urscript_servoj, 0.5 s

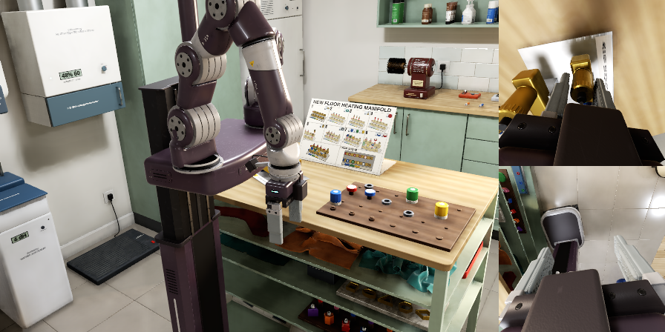R joints 13 17 14 131 0 18 -13, 329 -248 269, 0 0 -100, 0 -100 0, 94. L joints 109 31 56 81 0 12 -163, -50 504 100, 0 0 -100, -81 -59 0, 37. Torso joints 906. Base. Camera 693 -1024 759, -46 81 -37, 88 48 -6
servoj([0.2202, 0.2985, 0.2493, 2.2780, 0.0007, 0.3171, -0.2209]) # right
rq_move(0) # right
servoj([1.9088, 0.5363, 0.9735, 1.4222, 0.0047, 0.2041, -2.8523]) # left
rq_move(155) # left
set_torso([0.906])
set_base([0.000, 0.000, 0.0000])

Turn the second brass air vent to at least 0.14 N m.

servoj([1.9062, 0.5448, 0.9686, 1.4255, -0.0051, 0.1955, -1.8113]) # left
